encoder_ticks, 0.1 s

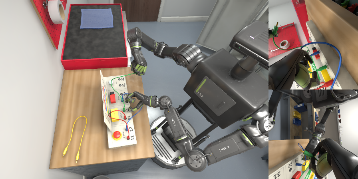R joints -21 46 60 125 119 -101 -93, 271 -363 180, 61 22 -76, -21 97 11, 0, tips 18 37 106, 19 55 108, 7 45 63, -10 42 56, -22 42 51. L joints 55 -7 -91 99 -7 -61 -8, 394 -262 88, 91 -16 -39, 18 98 2, 16, tips 17 -25 107, 17 -68 108, 6 -44 74, -10 -41 64, -22 -39 58. Torso joints 469. Base. Camera 622 57 901, -34 -40 -85, -82 57 6
1804,2572,2734,3469,3406,900,989,0,18,37,106,19,55,108,7,45,63,-10,42,56,-22,42,51,2678,1965,1011,3178,1973,1359,1956,16,17,-25,107,17,-68,108,6,-44,74,-10,-41,64,-22,-39,58,469,0,0,2048

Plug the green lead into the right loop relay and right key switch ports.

1803,2572,2734,3468,3405,900,988,0,18,42,104,20,50,105,7,45,63,-10,42,56,-22,42,51,2678,1961,1013,3215,1976,1317,1949,15,17,-26,106,17,-69,108,6,-44,75,-10,-41,65,-22,-39,59,469,0,0,2048
